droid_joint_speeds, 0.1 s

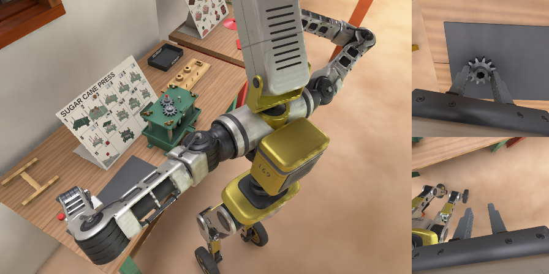R joints 132 77 -113 123 -73 100 20, 331 -320 307, 0 0 -100, 43 -90 0, 30. L joints 74 108 -113 101 -92 52 10, 198 560 35, 0 0 -100, 29 -96 0, 42. Torso joints 451. Base. Camera -267 455 975, 49 -38 -79, -56 -83 5

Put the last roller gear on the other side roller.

[0.00, 0.00, 0.00, 0.00, 0.00, 0.00, 0.00, 0.73, 0.00, 0.00, 0.00, 0.00, 0.00, 0.00, 0.00, 0.96, 0.000, 0.000, 0.000, 0.00]
